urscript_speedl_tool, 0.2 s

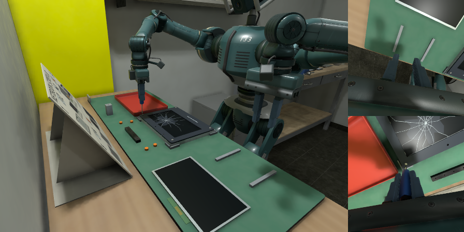R -131 277 804, 0 100 0, 34 0 -94, 17. L 229 211 454, 0 100 0, -65 0 76, 30. Base. Camera 392, 1 41 91, 100 -2 0

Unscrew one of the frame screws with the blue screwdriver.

speedl(in_tool([0.000, 0.000, 0.000, -0.01, -0.01, 1.96]), a=5) # right
rq_move(255) # right
speedl(in_tool([0.000, 0.000, 0.000, 0.00, 0.00, 0.00]), a=5) # left
rq_move(186) # left
set_base([0.000, 0.000, 0.00])
